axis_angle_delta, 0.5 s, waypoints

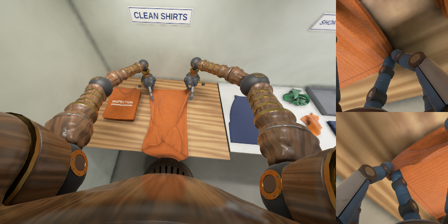R 837 -134 890, 5 0 -100, -14 99 0, 0, tips 0 -11 182, 116 0 177, 2 7 182, -115 0 177. L 847 239 836, 2 -9 -100, -24 97 -9, 0, tips 0 12 182, 129 0 171, 0 -6 182, -116 0 177. Base. Head 5 60. Camera 107 6 1699, 49 4 -87, 9 -100 0

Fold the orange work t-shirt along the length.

right position: -0.1 -0.7 -0.4; rotation: -0.12 -0.02 -0.99 0.4; thumb: 0.0 3.1 -2.1; index: 0.0 0.0 0.0; middle: -0.2 -4.3 -3.1
left position: 0.0 0.0 0.0; thumb: 0.0 -3.1 -2.0; index: 0.0 0.0 0.0; middle: 0.0 4.2 -2.9; ring: 0.0 0.0 0.0
base: 0.0 0.0 0.0
